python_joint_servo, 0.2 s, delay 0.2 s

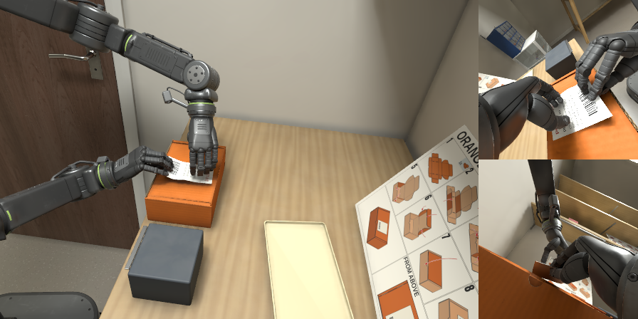R joints 21 -3 -74 61 -97 -68 127, 504 110 946, 91 19 -36, 37 -6 93, 0, tips 13 33 104, 19 40 105, 4 44 105, -10 44 101, -23 40 92. L joints 58 27 -69 62 97 -64 -63, 565 105 946, -5 1 -100, -9 100 1, 25, tips 13 -20 105, 18 -58 105, 3 -58 105, -11 -58 102, -23 -60 92. Torso joints 864. Base. Camera 594 -519 1442, 9 79 -60, 100 -6 7
right.servo_j([0.366, -0.046, -1.286, 1.060, -1.688, -1.182, 2.217])
right.gripper.move(0.000)
right.move_thumb(0.013, 0.033, 0.104)
right.move_index(0.019, 0.040, 0.105)
right.move_middle(0.004, 0.044, 0.105)
right.move_ring(-0.010, 0.044, 0.101)
right.move_little(-0.023, 0.040, 0.092)
left.servo_j([1.015, 0.478, -1.208, 1.081, 1.684, -1.110, -1.096])
left.gripper.move(0.025)
left.move_thumb(0.013, -0.020, 0.105)
left.move_index(0.018, -0.058, 0.105)
left.move_middle(0.003, -0.058, 0.105)
left.move_ring(-0.011, -0.058, 0.102)
left.move_little(-0.023, -0.060, 0.092)
torso.move(0.864)
base.move(0.000, 0.000, 0.000)

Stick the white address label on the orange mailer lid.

right.servo_j([0.374, -0.047, -1.301, 1.050, -1.679, -1.195, 2.224])
right.move_thumb(0.015, 0.043, 0.101)
right.move_index(0.017, 0.034, 0.103)
right.move_middle(0.004, 0.039, 0.103)
right.move_ring(-0.011, 0.044, 0.102)
right.move_little(-0.023, 0.040, 0.091)
left.servo_j([1.009, 0.478, -1.210, 1.096, 1.679, -1.100, -1.084])
left.gripper.move(0.026)
left.move_index(0.018, -0.058, 0.106)
